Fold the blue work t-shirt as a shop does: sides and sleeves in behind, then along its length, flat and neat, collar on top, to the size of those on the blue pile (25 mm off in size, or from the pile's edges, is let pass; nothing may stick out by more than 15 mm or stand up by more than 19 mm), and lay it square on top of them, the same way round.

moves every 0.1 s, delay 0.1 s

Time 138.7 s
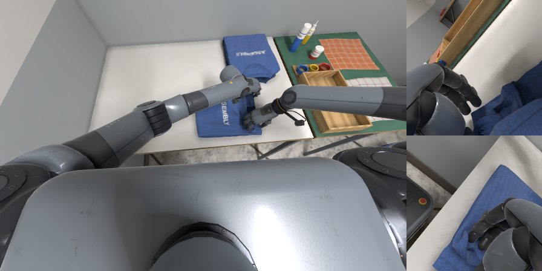C568 R560649319510600500401510492042t517517623i526576625m506576624r485576621e620542269 L557650366514596525403517486042t517483624i526424625m506424624r485424621e460589298 E497569

R510500501 L510500500e510494501
R511500501 L510500500501499500500e510493501
R511500501i500499499 L511500500e511493501
R510500501 L511500500t500498499e512493500
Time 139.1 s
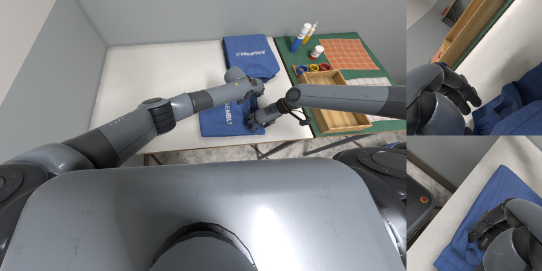C568 R565650319510600501401510493042t517517623i526576625m506576624r485576621e620542268 L562650365514596526403518485042t517483624i526424625m506424624r485424621e464586298 E497569

R510501501i500500499 L511501500500499500500e514492499
R510500501 L511500500501499500500e514492498
R509500500 L510500500501499500500t501499500e513493498
R506500500 L506500500
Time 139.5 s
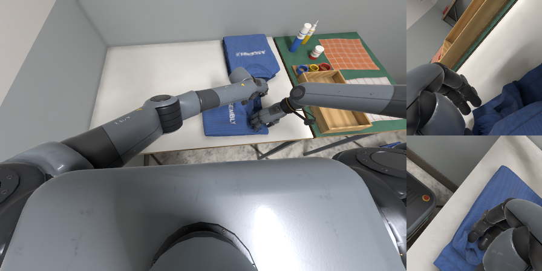C568 R569650320510600501401510492042t517517623i526575624m506576624r485576621e620541267 L567651366513595527403518484041t516482623i526424625m506424624r485424621e470583298 E497569

Lt501500501
Rm500501500 L500500501
hold
Ri500500501
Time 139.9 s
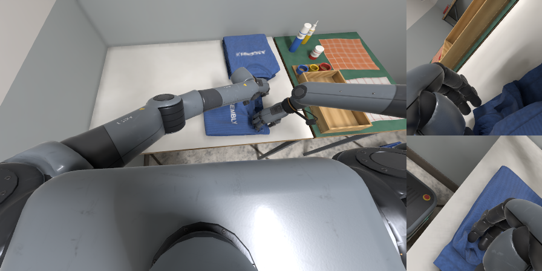C568 R570650320510600500401510493042t517517623i526576624m506576624r485576621e620540266 L568650366513595527403518484041t517482624i526424625m506424624r485424621e472581297 E497569

L500499500
R500497500 L498491500e488498506
R500493500 L495483500e480495513
R500490500m500499500 L492479499500499501500e476491516
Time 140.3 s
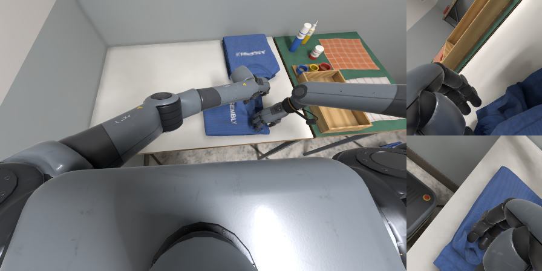C568 R570649320510600500401510493042t517517623i526576625m506576624r485576621e620540266 L567648366513595527403518484041t517482624i526424625m506424624r485424621e470581298 E497569

R500489500 L490478498t500501500e477489517
R500488500 L488480499498500501500e478486516
R500487500 L485484500497500502500i500499500m500499500r500499500e479484514
R500488501 L481485500496499502500e478486512
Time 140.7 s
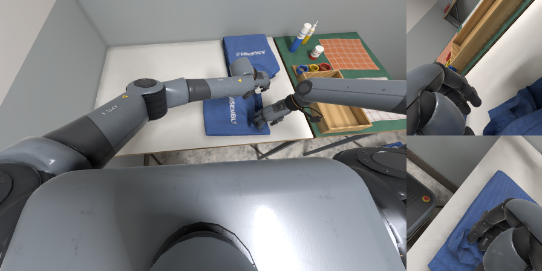C568 R570644320510599501401510492042t517517623i526576625m506576624r485576621e621537265 L563639366511596526403516482041t517482624i526424625m506424624r485424621e460576305 E497569

R501489501i500501499m500501500r500501500 L478485501496499501500t500501500
R502489501500500501500 L474485502496499501500
R504489502t500499500 L470486502496499502500t500501500m500499500r500499500
R507489504500501501500i500501500m500501500 L467486503496499502500
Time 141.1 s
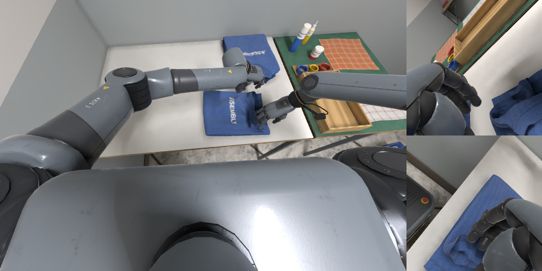C568 R571639320509600501401509493042t517517623i526576624m506576624r485577621e621534263 L553633366509597521403513480043t517483624i526423625m506423624r485423621e450572310 E497569

R509490504m500501500r500501500 L465487504496499502500t500501500i500499500
R511491505500500501500 L462490505496499502500
R512492506500500502500t500499500i500501500m500501500 L460492505496499502500t500501500m500499500r500499500e468489501
R512493506 L459494505496500502500e470489500
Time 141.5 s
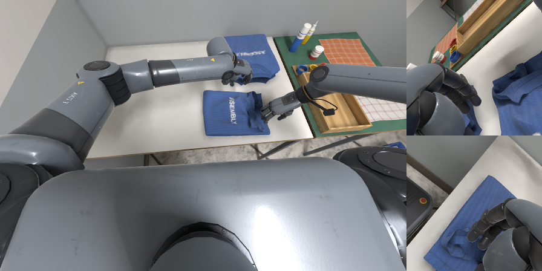C568 R575635322508600501401508493044t517517623i526577624m506577624r485577621e620532261 L537628368506598516403510478044t517484624i526423625m506423624r485423621e436569312 E497569

R513493506m500501500r500501500 L459495505496500501500t500501500i500499500e471491498
R512494506500500501500 L461496505497499501500
R511496506t500499500 L464497505497499501500
R510497506499500501500 L468498505497499501500
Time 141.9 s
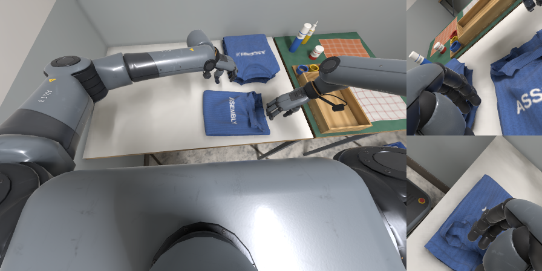C568 R580632325506600501400506493045t517516623i526578624m506578624r485578621e621531260 L520626370504599512403507477046t517484624i526422625m506422624r485422621e423565311 E497569

R509498505 L473500504
R506499503 L483500503499500501500
hold
hold
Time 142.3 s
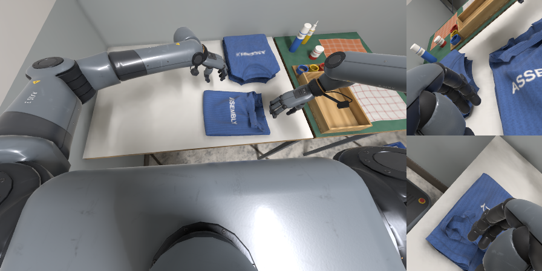C568 R584631326505600500400505493046t516515623i526578624m506578624r485578621e621532261 L510625371503599510403506476046t517485624i526422625m506422624r485422621e416564309 E497569

hold
R495500502t500498500i500502500m500502500r500502500 L501501494499501501500
R489500505501501499500t500497500i500503500m500503500r500503500 L501503488
R485500507501501498500t500496500i500504500m500504500r500504500 L500505484498502500500
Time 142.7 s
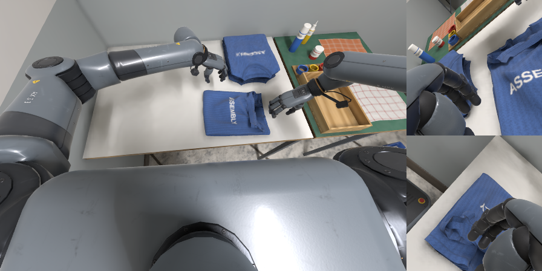C568 R582632327505600500400505493048t516515623i526579624m506579624r485579621e620532261 L511626369502600509403504477046t517485624i526422625m506422624r485422621e416564309 E497569

R484500507500501498500m500502500r500502500 L500505482498503500500
R483500507500502498500t500496500i500504500m500504500r500504500 L501506480498503500500
R482501508500502498500t500498500i500502500m500502500r500502500 L502509479498503500500
R481501508500502497500t500494500i501505500m500506500r499506500 L502510478498503500500e496502498
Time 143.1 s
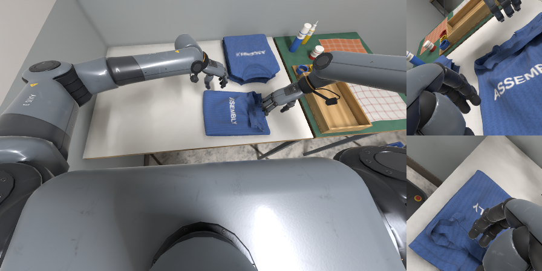C568 R576632330508600500400508496056t516511623i527583624m506583624r484583621e620534264 L511628361503600506402504480046t517485624i526422625m506422624r485422621e413565307 E497569

R481501509500502497500t501498500i500502500m500502500r500502500 L502511478498503501500
R482501509501502497500t501493500i501507500m500506500r499506500 L502513479497504501500
R482503508501502498500t500499500i500502500m500501500r500501500 L503514479497504500500
R483505507500502498500t500494500i501506500m500506500r499506500 L503515480497504500500
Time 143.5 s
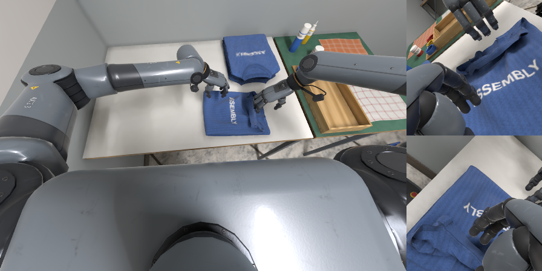C568 R568632334513599500401513499066t517506623i527588624m506588624r484588621e619537268 L512633352502600503401502485046t517485624i526422625m506422624r485422621e412566306 E497569

R485506507500501498500t500499500i500501500m500501500r500501500 L503514482498504500500
R487510506501501498500t500495500i500504500m500505500r500505500 L503515484499503500500
R488513505t500498500i500501500m500501500r500501500 L503516485
R490515504500501499500t500496500i500503500m500504500r500504500 L502516487500501500500
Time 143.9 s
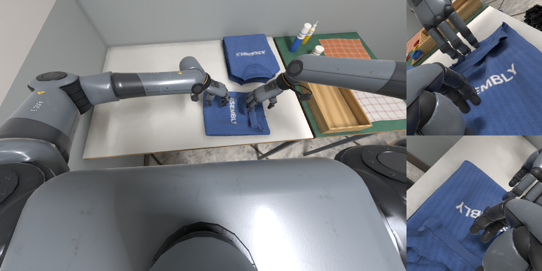C568 R561636337515599500401515501073t517502623i528591624m506592624r483592621e618541273 L513640344502600500400502490046t517485624i526422625m506422624r485422621e411570305 E497569

R491515504t500499500m500501500r500501500e495507511 L502515489500502500500
R493514504500500499500t500498500i500503500m500503500r500503500 L502513491500502500500
R495511503 L502511493
R497506501501500499500 L501507496
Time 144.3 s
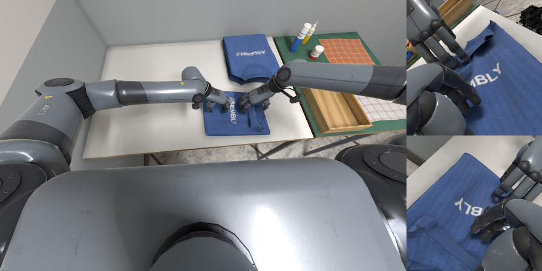C568 R558642339517599499401517501078t517500623i528594625m506594625r483594621e616545278 L514646340502600500400502492046t517485624i526422625m506422624r485422621e412573303 E497569

Rt500499500
hold
R500500500
R500501500
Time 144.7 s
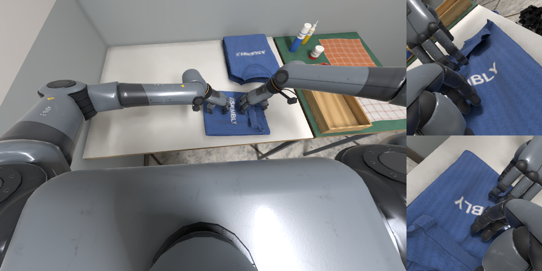C568 R557643339517598500402517501080t516498623i528595625m506595624r483595621e616546279 L514647339502600500400502492046t517485624i526422625m506422624r485422621e412574303 E497569

R500502500 L500502500
R500504500 L500504500
R500506500 L500506500
R500507500 L499507500
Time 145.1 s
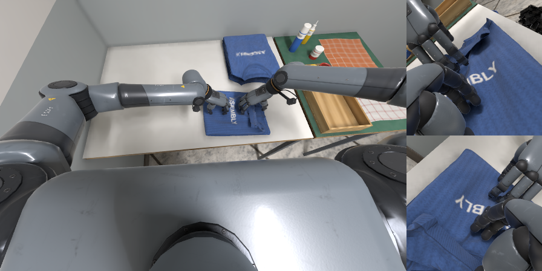C568 R557644339517598500402517501080t516498623i528595625m506595624r483595621e616546279 L514648339502600500400502492046t517485624i526422625m506422624r485422621e412575303 E497569

R500506499 L499507500
R500505499 L500506500
hold
R500501500 L500501499
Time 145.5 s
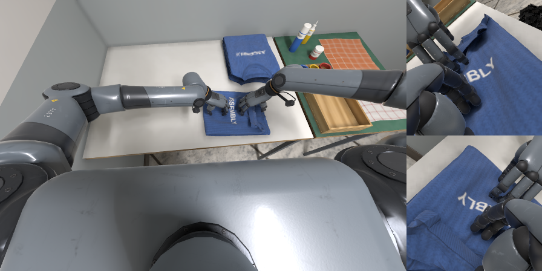C568 R557647339517598500402517501080t516498623i528595625m506595624r483595621e615547280 L514651339502600500400502492046t517485624i526422625m506422624r485422621e413576303 E497569

hold
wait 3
L500502500
R500501500 L500504500
R500502500 L500505500
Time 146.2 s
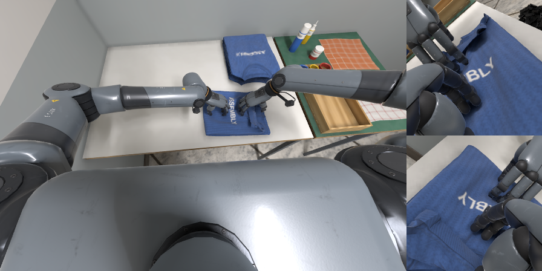C568 R557647339517598500402517501080t516498623i528595625m506595624r483595621e615548280 L514651339502600500400502492046t517485624i526422625m506422624r485422621e413576302 E497569

L500505500
hold
hold
Lm500500501
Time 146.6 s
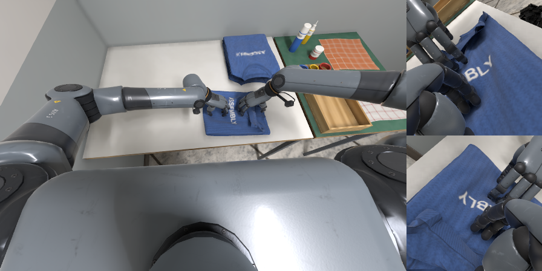C568 R557647339517598500402517501080t516498623i528595625m506595624r483595621e615548280 L514653340502600501400502492046t517485624i526422625m506422624r485422621e414577302 E497569

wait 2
L499504499
L499505499
L499505500
Lm500499501
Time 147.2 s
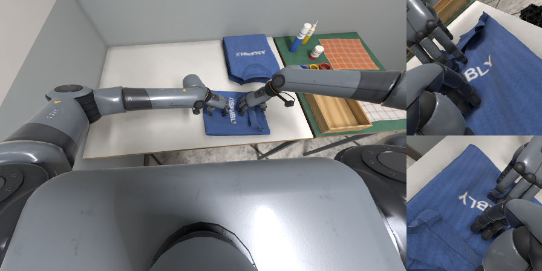C568 R557647339517598500402517501080t516498623i528595625m506595624r483595621e615548280 L514653340503600501400503492046t517485624i526422625m506422624r485422621e413577302 E497569

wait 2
R504500500
R507500500
R509501501
R508501501 Li500500501
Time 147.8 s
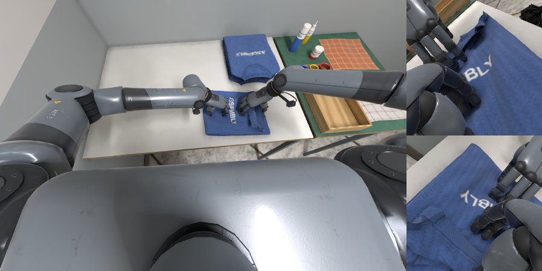C568 R559647339517598500402517501080t516498623i528595625m506595624r483595621e616548279 L514653340503600501400503492046t517485624i526422625m506422625r485422621e414577302 E497569

R508500501 Lm500498501
R508500500
R509500500
R509500500 Li500499500
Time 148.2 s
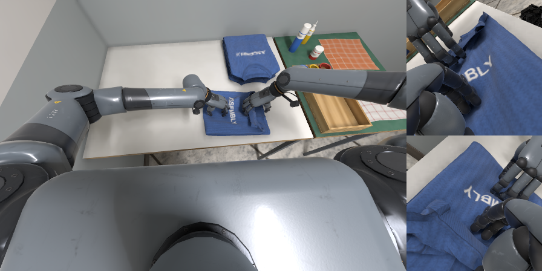C568 R563647339517598500402517501080t516498623i528595625m506595624r483595621e616547278 L514653340503600501400503492046t517485624i526422625m506422625r485422621e414577302 E497569

R509500501
R509500501 Lt500500499i500499499
R509500501
R508500500
